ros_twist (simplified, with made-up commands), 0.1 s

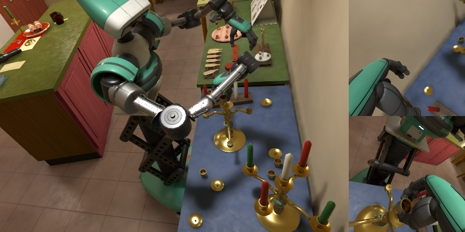R 402 -93 314, -1 1 -100, -90 43 1, 23, tips 15 27 124, 24 64 126, 6 66 125, -10 42 56, -22 42 51. L 479 166 399, 1 1 -100, -94 35 0, 73, tips 14 -3 124, 24 -91 126, 6 -91 125, -10 -40 66, -22 -39 59. Base. Camera 503 -861 1022, -29 65 -70, 96 20 -22

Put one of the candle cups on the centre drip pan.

right_twist: {linear: {x: 0.018, y: 0.041, z: 0.003}, angular: {x: 0.02, y: -0.01, z: 0.17}}
right_gripper: {position: 0.008}
right_thumb: {thumb_x: 0.000, thumb_y: 0.000, thumb_z: 0.000}
right_index: {index_x: 0.000, index_y: 0.000, index_z: 0.000}
right_middle: {middle_x: 0.000, middle_y: 0.000, middle_z: 0.000}
right_ring: {ring_x: 0.000, ring_y: 0.000, ring_z: 0.000}
right_little: {little_x: 0.000, little_y: 0.000, little_z: 0.000}
left_twist: {linear: {x: 0.000, y: 0.000, z: 0.000}, angular: {x: 0.00, y: 0.00, z: 0.00}}
left_gripper: {position: 0.073}
left_thumb: {thumb_x: 0.000, thumb_y: 0.000, thumb_z: 0.000}
left_index: {index_x: 0.000, index_y: 0.000, index_z: 0.000}
left_middle: {middle_x: 0.000, middle_y: 0.000, middle_z: 0.000}
left_ring: {ring_x: 0.000, ring_y: 0.000, ring_z: 0.000}
left_little: {little_x: 0.000, little_y: 0.000, little_z: 0.000}
cmd_vel: {linear: {x: 0.000, y: 0.000}, angular: {z: 0.00}}
